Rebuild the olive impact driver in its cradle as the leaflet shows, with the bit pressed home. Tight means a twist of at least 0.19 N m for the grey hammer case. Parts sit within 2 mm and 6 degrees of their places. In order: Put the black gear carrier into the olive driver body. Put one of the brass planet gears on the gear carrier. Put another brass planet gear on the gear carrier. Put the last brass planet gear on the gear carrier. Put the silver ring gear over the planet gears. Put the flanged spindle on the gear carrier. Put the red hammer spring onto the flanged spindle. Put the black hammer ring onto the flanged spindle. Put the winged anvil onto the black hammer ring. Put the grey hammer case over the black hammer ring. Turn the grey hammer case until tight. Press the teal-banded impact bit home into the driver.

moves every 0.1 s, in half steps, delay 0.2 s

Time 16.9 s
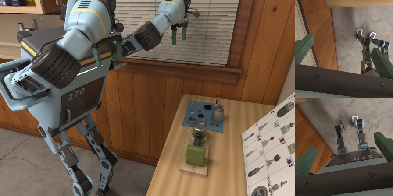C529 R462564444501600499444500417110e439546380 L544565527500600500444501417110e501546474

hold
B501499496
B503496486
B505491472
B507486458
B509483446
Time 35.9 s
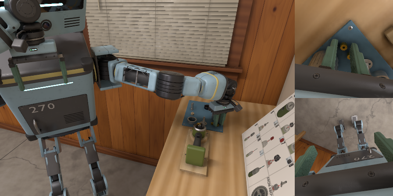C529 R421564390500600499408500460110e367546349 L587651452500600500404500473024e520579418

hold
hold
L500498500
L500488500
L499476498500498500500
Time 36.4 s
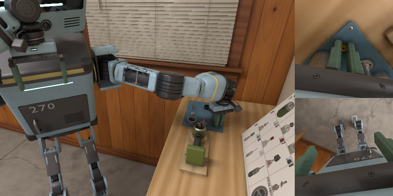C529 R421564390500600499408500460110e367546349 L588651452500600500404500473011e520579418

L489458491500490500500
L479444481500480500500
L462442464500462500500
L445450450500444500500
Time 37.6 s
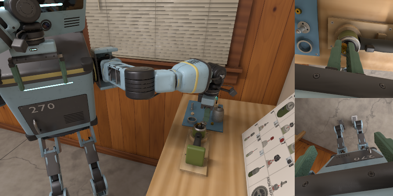C529 R421564390500600499408500460110e367546349 L562626428501600500461500408011e494566397

L501518502500498500500
hold
hold
hold
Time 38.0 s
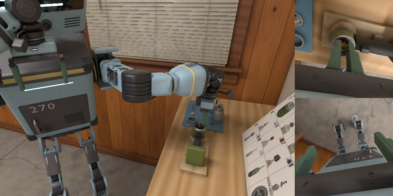C529 R421564390500600499408500460110e367546349 L561629427500600500468500405011e491568396

hold
L499504498
L497508500
L497510500e500498500
L500512500
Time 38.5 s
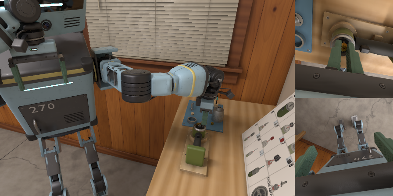C529 R421564390500600499408500460110e367546349 L561629427500600500468500405011e491568395

L500512500
L500510500
L500510500
L500510500
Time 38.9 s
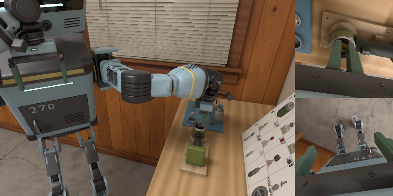C529 R421564390500600499408500460110e367546349 L560631427500600500468500405011e491569395

hold
L500502500
hold
hold
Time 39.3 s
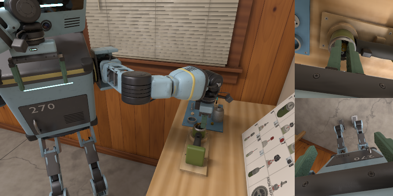C529 R421564390500600499408500460110e367546349 L560633427500600500468500405011e491570395

L500502500500500500510
L500502500500500500506
L500500500
hold
L500492500
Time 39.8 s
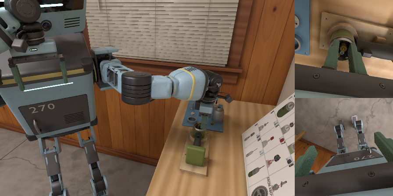C529 R421564390500600499408500460110e367546349 L560633427500600500468500405017e491570395

L500484500
L503472503500504500500
L508460509500512500500
L519470523500528500503
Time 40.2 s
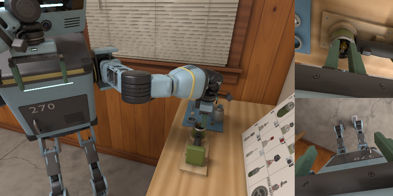C529 R421564390500600499408500460110e367546349 L560631427500600500467500405017e491569395

L532498541498546501500
L539520553498560501500
L543526558500566500500
L543526558502566499500
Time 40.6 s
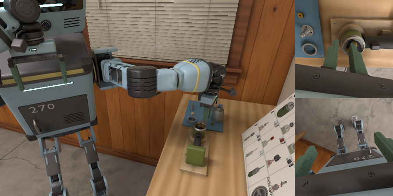C529 R421564390500600499408500460110e367546349 L565627433500600500445500417020e496566398

L543526558500566500500e553502542
L545526556499566498503
L545524556499566498500
L535532549500556500500
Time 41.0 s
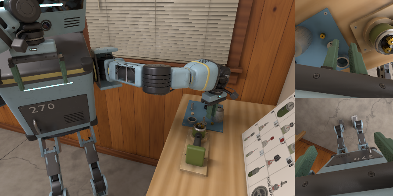C529 R421564390501600499408500460110e367546349 L575633445499600500412499453020e508567406

L525540533500540500500
L514542520500524497500
L505536509
L501522502500502500500
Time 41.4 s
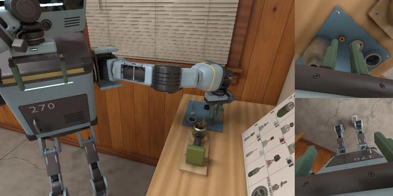C529 R421564390500600499408500460110e367546348 L582640454499600500401499487023e517570415

L500510500
hold
hold
hold
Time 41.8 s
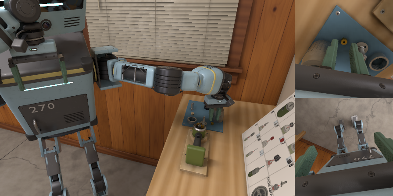C529 R421564390500600499408500460110e367546348 L582645455500600500401500490023e518573416

L500512500
L500526500
L498532501
L497528500
L498516501
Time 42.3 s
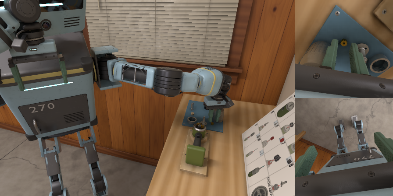C529 R421564390500600499408500460110e367546349 L582647455500600500401500490023e519574416

L500506500502500499483
hold
hold
hold
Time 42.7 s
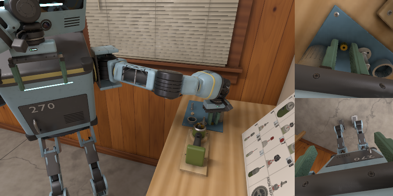C529 R421564390500600499408500460110e367546349 L582651455500600500401500490021e519577416

L500498500
L500488500
L499474498
L492452491500508500500
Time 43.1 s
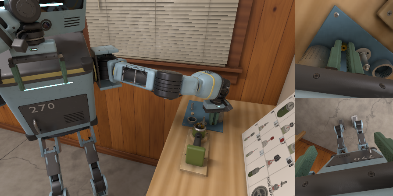C529 R421564390500600499408500460110e367546349 L582651455500600500401500490011e518577416

L483436483498518501500
L465432461498534501500
L447438443500552500500
L437448431500562500500
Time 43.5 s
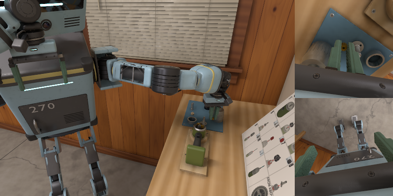C529 R421564390500600499408500460110e367546349 L579640452500600500400500499011e516571414

L435460429501566502500e425460451
L435466429501566502500e420464455
L437468431500564500500e420466460
L444478440498556501500
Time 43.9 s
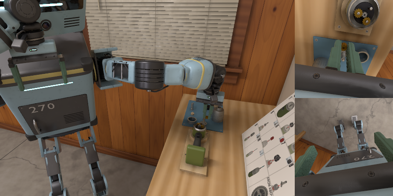C529 R421564390500600499408500460110e367546348 L568630440500600500407500538011e502562403

L455492452500546503500
L476508471501526502500
L490520488500510500500
L499518498
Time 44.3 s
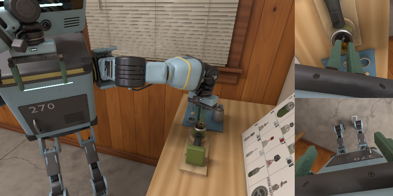C529 R421564390500600499408500460110e367546349 L555626426500600500433500574011e487557396

L500506500
hold
hold
L501502502
L504504502
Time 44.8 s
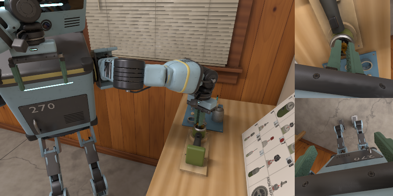C529 R421564390500600499408500460110e367546349 L554628425500600500434500575011e485558395

L505506503
L504508502
L500510500
L500510500
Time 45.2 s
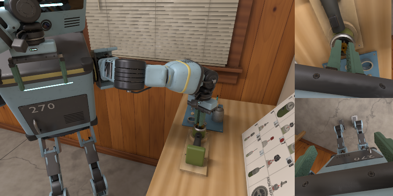C529 R421564390500600499408500460110e367546349 L555629426500600500434500575011e486558395

L500514500
L500500500
hold
hold
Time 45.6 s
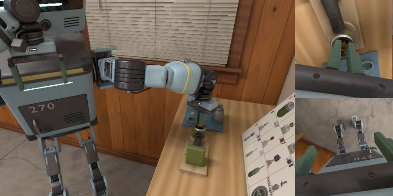C529 R421564390501600499408500460110e367546348 L555630426501600500434500575011e487559395

hold
hold
hold
hold
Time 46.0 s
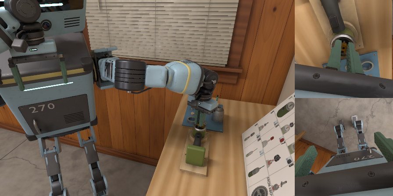C529 R421564390500600499408500460110e367546348 L555630426500600500434500575011e486559395

L499500498
hold
L497502500
L498504501
L500508500
L500510500
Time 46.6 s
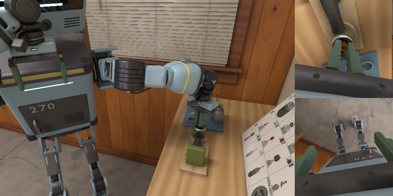C529 R421564390500600499408500460110e367546349 L555630426500600500434500575011e486559395

L500510500
L500508500
L500508500
L500508500
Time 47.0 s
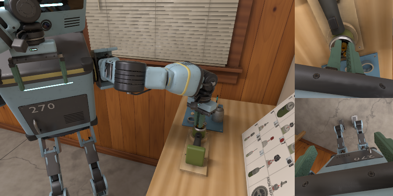C529 R421564390500600499408500460110e367546349 L555632426500600500434500575011e486560395

hold
hold
hold
L501502502500500500510
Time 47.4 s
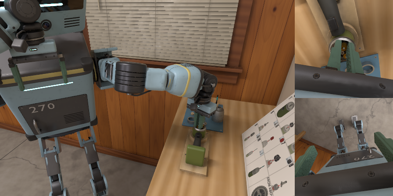C529 R421564390500600499408500460110e367546349 L555633426500600500434500575011e487561395

L501502502500500500506
L500498500
L499486498
L500474503500500500506
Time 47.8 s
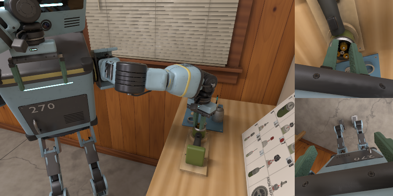C529 R421564390500600499408500460110e367546349 L555633426500600500434500575018e487561395

L502466522
L504468546500502500514
L506492581
L506516610500500500515
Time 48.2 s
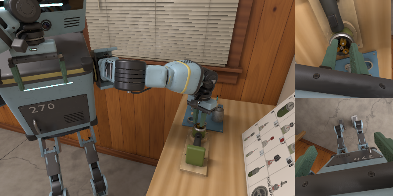C529 R421564390500600499408500460110e367546349 L555629427500600500434500575023e487558396

L507528624e572500542
L508532619500500500506e574502548
L505546590e563512541
L502560556
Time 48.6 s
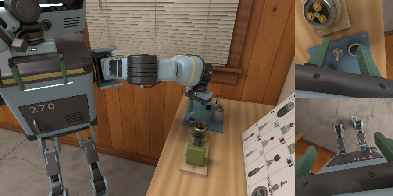C529 R421564390500600499408500460110e367546348 L556630448500600500434500576052e498557402

L501554526
L500538506
L500518500
hold
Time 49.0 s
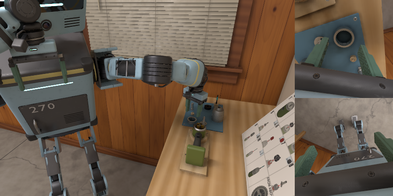C529 R421564390500600499408500460110e367546349 L557641462500600500435500576057e508561409

hold
hold
L502512499
L502526499
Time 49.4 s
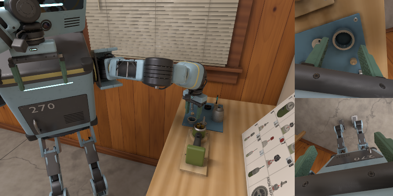C529 R421564390500600499408500460110e367546349 L557643462500600500435500576057e509562409

L501532502
L501530502
L500518500
L500506500500500500479
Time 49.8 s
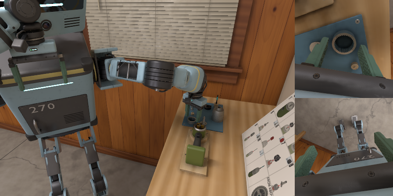C529 R421564390500600499408500460110e367546349 L557648462500600500435500576057e510565409

hold
L500500500
hold
L500498500
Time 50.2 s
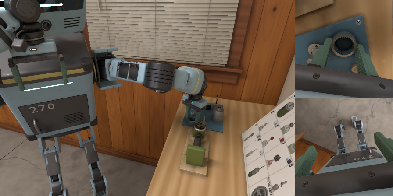C529 R421564390500600499408500460110e367546349 L557650462500600500435500576045e511566409

L500488500
L500472500
L500448494
L499426483
L500416456
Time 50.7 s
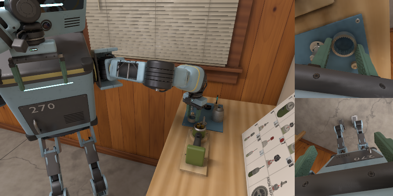C529 R421564390500600499408500460110e367546349 L558646462500600500435500576045e510565409

L501420426
L502442399
L501468387e439490465
L501484392500502500500
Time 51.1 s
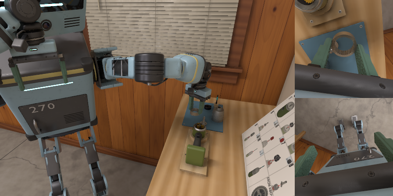C529 R421564390500600499408500460110e367546349 L557629451500600500434500576045e501557405

L501492411
L499504443
L498514473
L501512492
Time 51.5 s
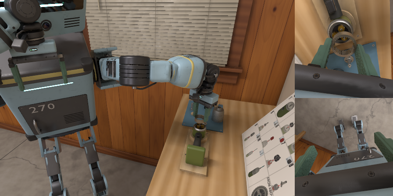C529 R421564390500600499408500460110e367546349 L557626430500600500435500576045e490556398

hold
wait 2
L500502500
L500506500
L500508503
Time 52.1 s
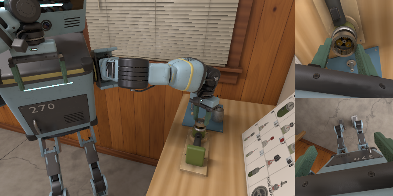C529 R421564390500600499408500460110e367546349 L557628428500600500435500576045e489558397

L500510503
L500510500
L500510500
L500510500
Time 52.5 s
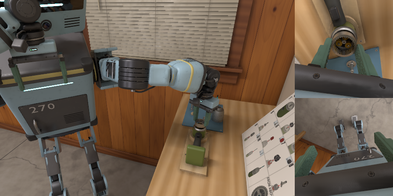C529 R421564390500600499408500460110e367546349 L557629428500600500435500576045e489559397

L500510500
L500510500
L500510500
L500508500
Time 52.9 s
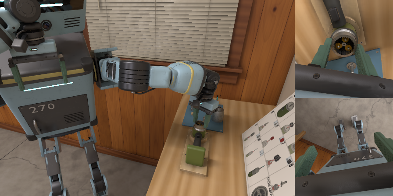C529 R421564390500600499408500460110e367546349 L557632428500600500435500576045e489560396

hold
hold
hold
L500500500
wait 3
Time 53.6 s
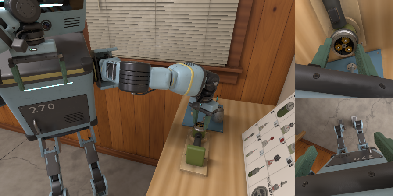C529 R421564390500600499408500460110e367546349 L557633428500600500435500576045e490561396

L500500500500500500510
L500500500500500500508
hold
hold
L500496500
